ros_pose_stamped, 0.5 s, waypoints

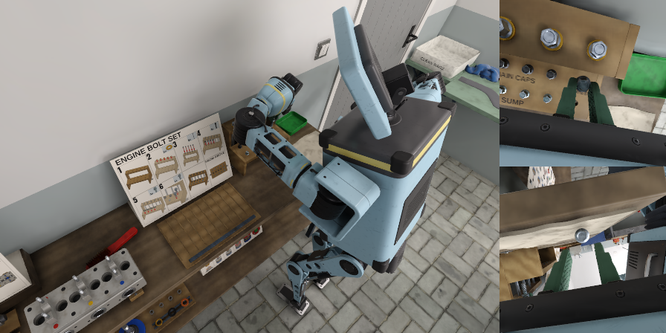R 265 -296 45, -6 91 -42, -100 -6 1, 34. L 496 -76 171, 28 -2 -96, -10 -99 0, 18. Base. Camera -86 753 1002, 42 -50 -76, -71 -70 7
right_pose: {position: {x: 0.2648, y: -0.2964, z: 0.0454}, orientation: {x: -0.611, y: 0.580, z: 0.395, w: 0.366}}
right_gripper: {position: 0.0335}
left_pose: {position: {x: 0.4956, y: -0.0761, z: 0.1709}, orientation: {x: 0.989, y: -0.050, z: 0.141, w: 0.005}}
left_gripper: {position: 0.0177}
base: {forward: 0.0000, left: 0.0000, turn_left: 0.000}

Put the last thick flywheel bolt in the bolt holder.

right_pose: {position: {x: 0.2612, y: -0.2791, z: 0.0247}, orientation: {x: -0.611, y: 0.584, z: 0.390, w: 0.367}}
left_pose: {position: {x: 0.4922, y: -0.0753, z: 0.1494}, orientation: {x: 0.989, y: -0.050, z: 0.141, w: 0.005}}
left_gripper: {position: 0.0005}
base: {forward: -0.0001, left: 0.0000, turn_left: 0.000}
